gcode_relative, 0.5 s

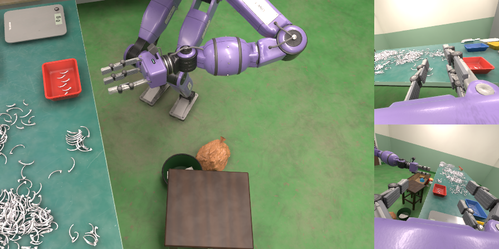R 336 -295 996, 64 77 -7, 77 -64 2, 128. L 596 126 879, 80 -60 -3, -60 -80 9, 44. Camera 1123 620 1771, -49 -21 -85, -48 87 6

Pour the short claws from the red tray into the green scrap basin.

T1 G91 G1 X0.1 Y0.1 Z0.0
T2 G91 G1 X10.9 Y-100.5 Z-13.2 A9.1 B9.2 C-3.0 S43.6
